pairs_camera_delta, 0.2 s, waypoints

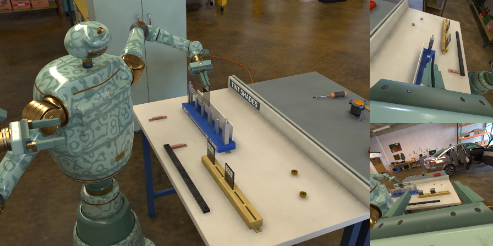R -356 23 1045, 91 -16 38, 41 43 -81, 110. L 106 -191 1836, 29 90 -34, -94 19 -30, 4. Base. Camera 1025, -2 -86 -51

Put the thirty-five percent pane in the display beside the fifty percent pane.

R: position x=+0 y=+0 z=+0 | L: position x=+3 y=+6 z=+6 rotation rx=+0.3 ry=-0.1 rz=+0.0 grip=-4
